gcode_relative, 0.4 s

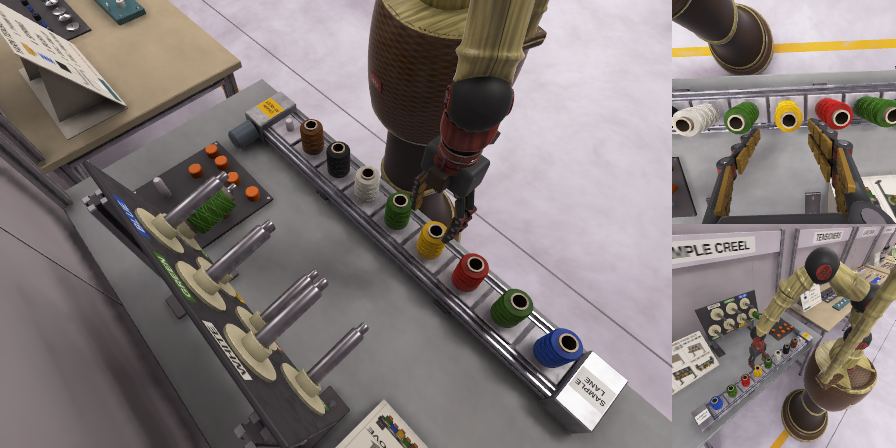R 300 440 182, 3 3 -100, -30 95 2, 77. Base. Camera 617 723 820, -19 -47 -86, -91 41 -2

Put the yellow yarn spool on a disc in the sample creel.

G91 G1 X-4.7 Y1.5 Z-2.9 A-1.3 B0.6 C0.0 S77.0
